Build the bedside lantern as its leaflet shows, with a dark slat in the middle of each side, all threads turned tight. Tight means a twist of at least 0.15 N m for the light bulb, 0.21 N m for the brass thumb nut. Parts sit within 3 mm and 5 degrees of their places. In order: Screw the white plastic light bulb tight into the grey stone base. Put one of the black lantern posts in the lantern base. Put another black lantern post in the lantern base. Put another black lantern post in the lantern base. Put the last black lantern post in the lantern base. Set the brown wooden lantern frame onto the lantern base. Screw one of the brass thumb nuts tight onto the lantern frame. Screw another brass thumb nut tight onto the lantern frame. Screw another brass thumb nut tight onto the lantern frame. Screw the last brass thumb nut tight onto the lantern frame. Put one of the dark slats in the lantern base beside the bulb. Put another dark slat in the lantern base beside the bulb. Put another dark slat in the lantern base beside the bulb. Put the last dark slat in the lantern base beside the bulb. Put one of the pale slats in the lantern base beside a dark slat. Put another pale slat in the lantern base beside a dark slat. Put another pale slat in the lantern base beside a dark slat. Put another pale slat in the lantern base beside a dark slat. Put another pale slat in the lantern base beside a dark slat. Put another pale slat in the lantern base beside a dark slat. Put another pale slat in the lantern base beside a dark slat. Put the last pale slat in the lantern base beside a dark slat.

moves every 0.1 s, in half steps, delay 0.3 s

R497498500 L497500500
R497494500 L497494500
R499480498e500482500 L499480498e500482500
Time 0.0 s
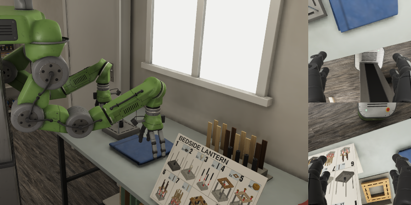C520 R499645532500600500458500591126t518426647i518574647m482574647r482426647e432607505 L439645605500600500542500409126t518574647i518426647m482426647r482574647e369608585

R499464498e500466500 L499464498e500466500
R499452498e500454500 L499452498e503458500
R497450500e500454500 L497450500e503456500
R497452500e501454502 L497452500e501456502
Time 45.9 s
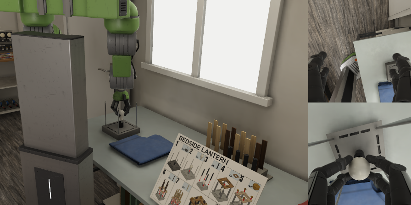C520 R452671684500600500585500553024t519480645i518519645m482518645r482481646e461592609 L353618699501600500587500549126t518574647i518426647m482426647r482574647e366581628

R502506496t499508497i503487495m503492497r503509497
Ri503487495m503492498r503509497
R503508495i503487495m503492498r503509497
R505504490t500510497i503486495m503491498r503510497
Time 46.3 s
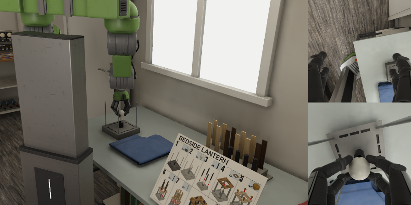C520 R452671684500600500585500553024t519480645i518520645m482518645r482481646e461592608 L353618699501600500587500549126t518574647i518426647m482426647r482574647e366581628

Ri503485495m503490497r503511497
R505506496i503485495m503490497r503511497
R502506499i503486495m503491497r503510497
Rt499509497i503486495m503492498r503510497
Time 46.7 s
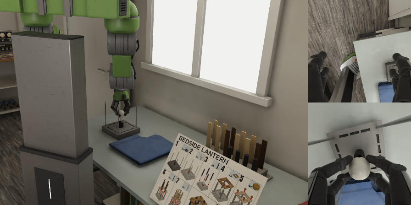C520 R452671684500600500585500553024t519480645i518520645m482518646r482482645e461592608 L353618699501600500587500549126t518574647i518426647m482426647r482574647e366581628

Ri503487495m503492498r503509497
Rt499508497i503487495m503493498r503509497
R502504493i503487496m503493498r503508498
R502502493i503487495m503493498r503508498
Ri503487495m503492498r503508498
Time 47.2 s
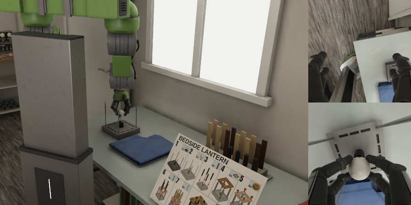C520 R452671684500600500585500553024t519480645i518520645m482518645r482482645e461592609 L353618699501600500587500549126t518574647i518426647m482426647r482574647e366581628

R502504496i503487495m503492498r503509497
R502506496t499509497i503487495m503492498r503509497
Ri503487495m503492498r503509497
R502506493i503486495m503492498r503509498
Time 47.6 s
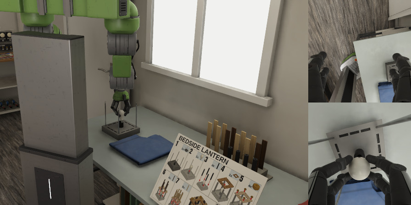C520 R452671684500600500585500553024t519480645i518520645m482518645r482481646e461592608 L353618699501600500587500549126t518574647i518426647m482426647r482574647e366581628

R501504492i503486495m503492498r503509498
R498504491i503486495m503492498r503509498
R499504493i503487495m503492498r503509497
R499502493i503487496m503492498r503509497
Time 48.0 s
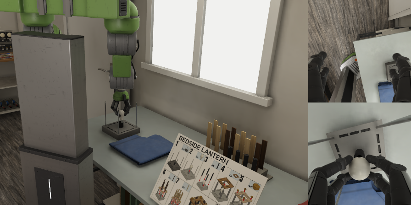C520 R452671684500600500585500553024t518480645i518520645m482518645r482482645e461592608 L353618699501600500587500549126t518574647i518426647m482426647r482574647e366581628

R498502494i503487496m503492498r503509497
R497500497t500508497i503488496m503493498r503507497
R497496500t500505499i503492497m502496499r502504499
R500498500i503492497m502496499r502504499
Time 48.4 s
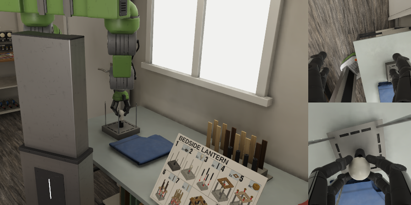C520 R452672683500600500585500553024t518480645i518520645m482518646r482482646e460593607 L353618699501600500587500549126t518574647i518426647m482426647r482574647e366581628

R503502497i503491497m502496499r502505499
R503504497i503491497m502496499r502505499
Rt499506498i503490497m502496499r502506499
R502504499i503489496m502495498r502507498
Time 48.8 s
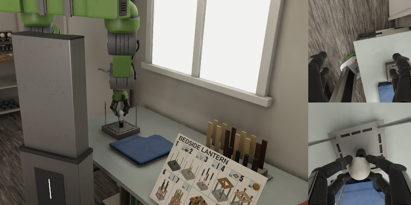C520 R451671683500600500585500553025t519479646i518520646m482518646r482481646e460592608 L353618699501600500587500549126t518574647i518426647m482426647r482574647e366581628

Rt499507497i503488496m502494498r502507498
R500504500i503489496m502494499r502507498
R500504500499500498500t500508497i503488496m502494499r502507498
R502504499496500498500t500509497i503486495m502492498r502509498
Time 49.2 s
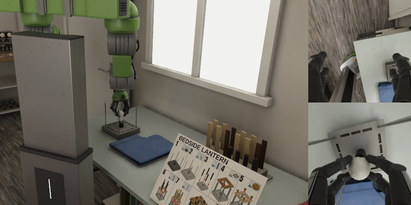C520 R451672683500600500585500553025t518479646i518520646m482518645r482481646e460593608 L353618699501600500587500549126t518574647i518426647m482426647r482574647e366581628

R502506499494500500500i503485494m502491497r503510497
R502506496494500500500i503485495m502491498r503510498
R502502499496500498500i503487495m502492498r503509498
R500502497496500498500t499507498i503489496m502494499r502507498
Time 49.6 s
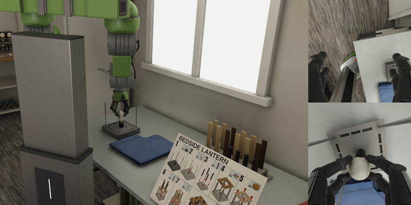C520 R451672683501600498585500553024t519480645i518520646m482518645r482481645e460592610 L353618699501600500587500549126t518574647i518426647m482426647r482574647e366581628

R500502497496500498500t499506498i503491497m502496499r502505498
R500500497497500500500t499505498i503491497m502496499r502505498
R502502496497500500500i503492497m502497499r502504499
R502504496497500500500i503491497m502496499r502505499
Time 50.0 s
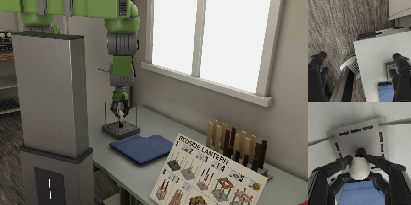C520 R451674683502600493585502552024t519479646i518519646m482518646r482481646e459590614 L353618699501600500587500549126t518574647i518426647m482426647r482574647e366581628

R503504497t500506498i503490497m502495499r502506499
R503504497499500498500t500507498i503490496m502494498r502507498
R500504497i503490496m502495498r502507498
R500504497i503490497m502495499r502507498
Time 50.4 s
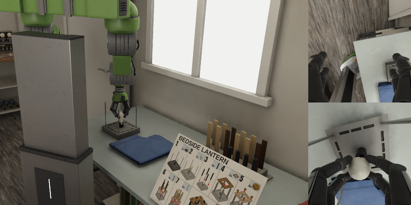C520 R451675683503599490585503552025t518479645i518520646m482518646r482481646e459589615 L353618699501600500587500549126t518574647i518426647m482426647r482574647e366581628

R502506496497500500500i503489497m502494499r502508498
Rt499508497i503487495m502492498r502509497
R500508494497500500500t499509497i503485495m502490497r503511497
R502506493497500500500i503486495m502491497r503510497
